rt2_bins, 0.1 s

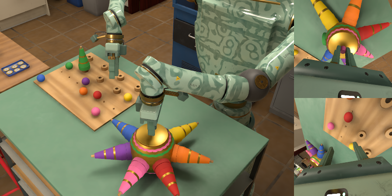R 442 -301 983, 38 28 -88, -70 -54 -47, 62. L 574 24 1014, -1 -1 -100, 86 52 -1, 16. Base. Camera 1050 468 1700, -54 -53 -65, -69 72 -2

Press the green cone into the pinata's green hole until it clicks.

0 126 106 130 130 141 109 112 128 128 128 128 128 114 255 128 128 128
